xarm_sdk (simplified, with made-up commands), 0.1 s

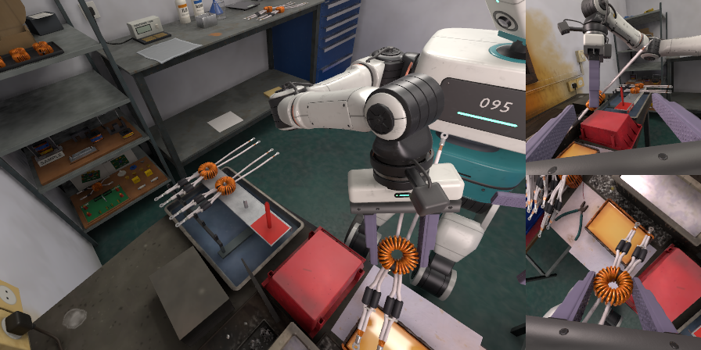R 492 -46 207, 7 27 -96, 41 -88 -22, 60. L 388 82 251, 32 -95 -7, -95 -32 1, 128. Camera 759 -81 616, -52 -47 -71, -60 80 -9
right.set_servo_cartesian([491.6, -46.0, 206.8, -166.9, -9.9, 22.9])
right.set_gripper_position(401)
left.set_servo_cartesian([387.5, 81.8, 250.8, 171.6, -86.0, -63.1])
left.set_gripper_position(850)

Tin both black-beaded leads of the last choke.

right.set_servo_cartesian([529.7, -76.7, 212.6, -166.9, -10.4, 22.7])
right.set_gripper_position(335)
left.set_servo_cartesian([387.6, 81.7, 250.5, 171.2, -85.9, -62.7])
